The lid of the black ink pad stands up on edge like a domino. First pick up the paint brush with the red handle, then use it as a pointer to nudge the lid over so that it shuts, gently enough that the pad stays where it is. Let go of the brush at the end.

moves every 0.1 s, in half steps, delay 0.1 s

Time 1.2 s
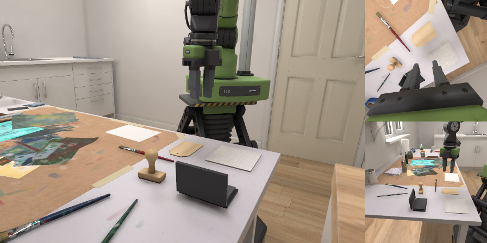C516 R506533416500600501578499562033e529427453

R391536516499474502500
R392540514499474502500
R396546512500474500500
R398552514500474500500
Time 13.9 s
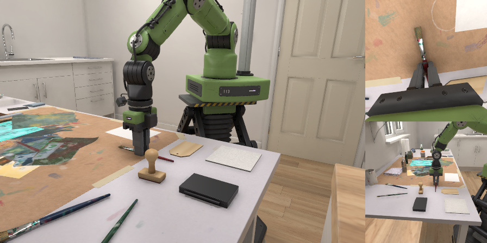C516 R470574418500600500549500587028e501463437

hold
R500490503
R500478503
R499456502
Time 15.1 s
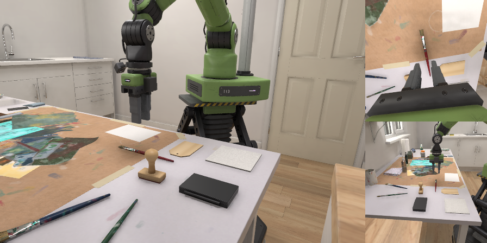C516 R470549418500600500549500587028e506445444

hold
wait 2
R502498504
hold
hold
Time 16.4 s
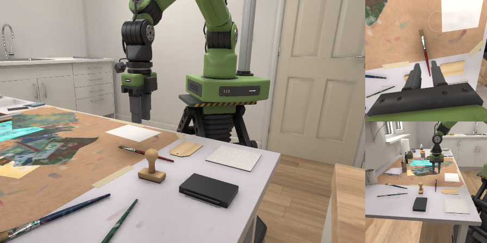C516 R470549418500600500549500587028e506445444

done
